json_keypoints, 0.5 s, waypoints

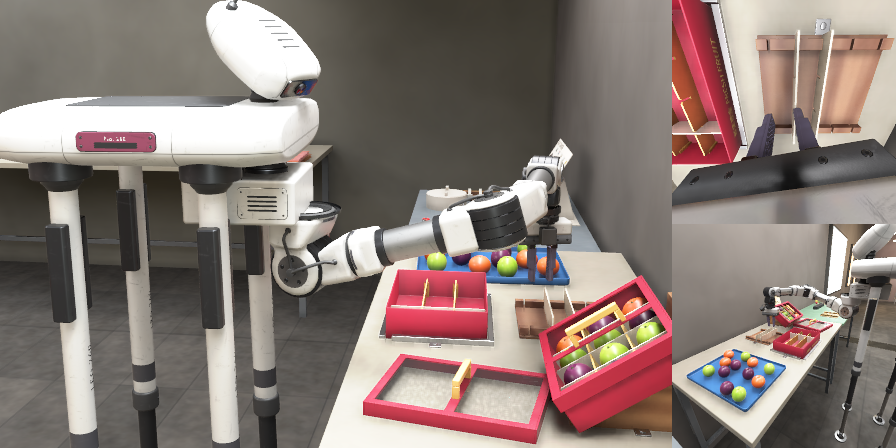R 700 273 960, 0 0 -100, 98 19 0, 27. Base. Camera 493 -1426 1481, -13 96 -24, 99 13 -1
{"arm": {"points": [699.2, 273.6, 1080.2, 676.3, 268.7, 960.1, 722.7, 277.8, 960.2]}, "base": [0.0, 0.0, 0.000]}

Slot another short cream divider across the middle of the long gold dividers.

{"arm": {"points": [719.2, 278.5, 1050.7, 696.2, 279.6, 930.5, 743.5, 278.4, 930.8]}, "base": [-0.1, 0.0, 0.000]}
